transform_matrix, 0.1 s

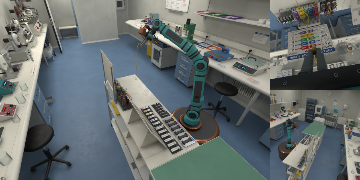R 573 -378 529, 70 8 -71, -10 99 0, 10. Camera 1104 882 981, -28 -76 -59, -94 35 -1
matrix: -0.704 -0.104 0.702 0.573 -0.070 0.995 0.077 -0.378 -0.706 0.005 -0.708 0.529; gripper: 0.010

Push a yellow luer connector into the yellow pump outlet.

matrix: -0.707 -0.087 0.702 0.578 -0.057 0.996 0.067 -0.438 -0.705 0.007 -0.709 0.528; gripper: 0.000
